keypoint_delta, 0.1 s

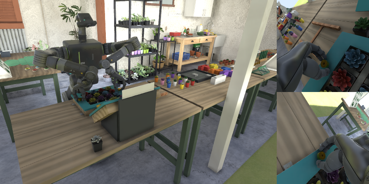R -381 553 1081, 0 100 0, -92 0 38, 30, tips 15 25 124, 23 69 125, 7 69 125, -10 40 66, -21 39 60. L -132 551 1270, 0 100 0, -98 0 -18, 30, tips 15 -24 125, 24 -69 126, 6 -69 126, -10 -40 66, -22 -40 59. Base. Camera 627, 1 41 91, 100 -3 0

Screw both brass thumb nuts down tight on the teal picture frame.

R500500500496500502504500499t500502500i500498500m500498500r500500500l500500500 L500500500504499501495500500t500496500i500503500m500503500r500500500l500500499 B500500500
